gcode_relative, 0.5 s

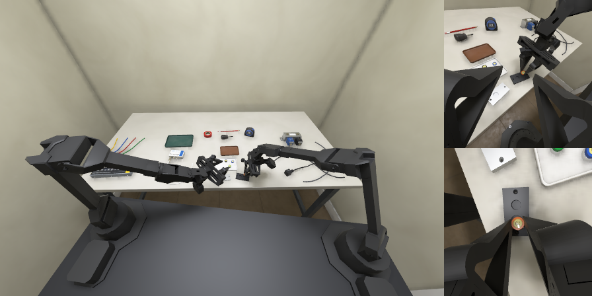R 387 -70 835, -3 28 -96, 100 10 -1, 17. L 309 47 984, 68 -57 -47, -66 -75 -5, 45. Camera -125 9 1511, 72 8 -69, 11 -99 0

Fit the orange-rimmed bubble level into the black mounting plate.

T1 G91 G1 X-1.8 Y-0.8 Z-5.4 A-1.7 B-0.2 C0.1 S12.0
